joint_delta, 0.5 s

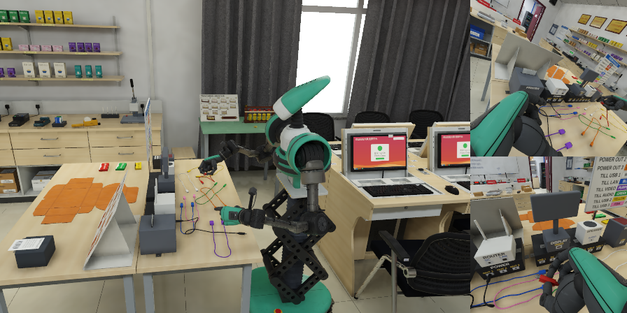R joints 9 42 -18 135 18 -74 87, 464 -154 184, 32 52 -79, 85 -52 0, 1, tips 18 35 106, 19 56 108, 7 45 63, -10 43 56, -22 41 51. L joints 1 25 32 107 95 -90 13, 397 288 217, -14 -90 -41, -99 15 1, 72, tips 15 12 123, 15 -106 124, 6 -44 74, -10 -40 67, -21 -39 60. Torso joints 302. Base. Camera 605 1549 934, -16 -92 -35, -99 16 3

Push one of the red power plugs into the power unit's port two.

R646354356461354346574499t502515491i503485490m500500500r500499500l500501500 L501500500502501500502500t500500500i500500500m500500500r500500500l501500499 T499 B500500500
